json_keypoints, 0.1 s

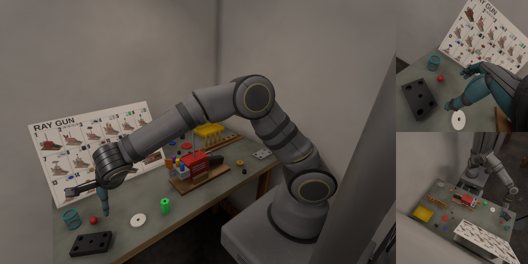R 390 432 107, 2 19 -98, 99 -11 -1, 71, tips 13 -2 105, 20 81 105, 5 81 105. Base. Camera -79 437 507, 73 -52 -45, -59 -80 -3
{"arm": {"points": [388.1, 409.5, 224.5, 344.7, 437.1, 106.9, 435.1, 427.5, 106.4], "thumb": [12.9, -2.3, 104.8], "index": [20.4, 81.2, 105.3], "middle": [5.4, 81.2, 105.3]}, "base": [0.0, 0.0, 0.000]}

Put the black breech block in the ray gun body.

{"arm": {"points": [350.9, 455.7, 175.5, 323.2, 501.7, 58.9, 404.7, 461.4, 59.1], "thumb": [12.9, -2.2, 104.8], "index": [20.4, 81.4, 105.3], "middle": [5.4, 81.4, 105.3]}, "base": [-0.1, -0.1, 0.000]}
